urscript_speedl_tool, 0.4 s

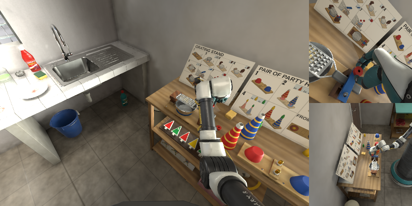R 313 517 515, -1 100 1, 62 -1 78, 21, tips 15 30 124, 25 66 126, 7 65 125, -10 40 60, -21 40 54. Base. Head -1 43. Camera 657, 0 70 71, 100 0 0

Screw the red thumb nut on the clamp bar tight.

speedl(in_tool([0.002, 0.000, 0.002, -0.01, 0.00, 1.93]), a=5)
rq_move(238)
set_thumb([-0.001, -0.013, 0.006])
set_index([0.001, 0.009, 0.003])
set_middle([-0.001, 0.007, 0.003])
set_ring([0.000, 0.002, -0.004])
set_little([-0.001, 0.002, -0.003])
set_base([0.000, 0.000, 0.000])
set_head([0.00, 0.00])
